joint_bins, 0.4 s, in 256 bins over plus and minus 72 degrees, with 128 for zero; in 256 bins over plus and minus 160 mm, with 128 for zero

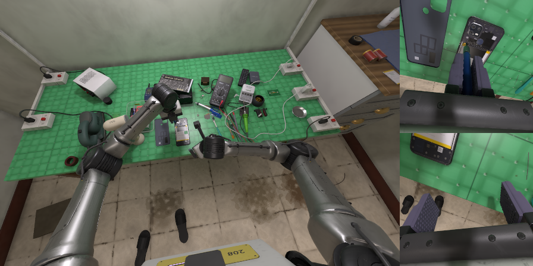R joints 45 30 -74 123 33 -87 52, 415 -43 60, 37 21 -90, 49 -87 0, 94. L joints 55 16 -58 83 54 -103 63, 566 70 90, 0 -1 -100, 17 -99 1, 13. Torso joints 261. Camera 219 -9 666, 40 -6 -92, -15 -99 0

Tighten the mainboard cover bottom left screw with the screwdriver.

128 128 128 128 128 128 128 255 128 128 128 128 128 128 128 46 128
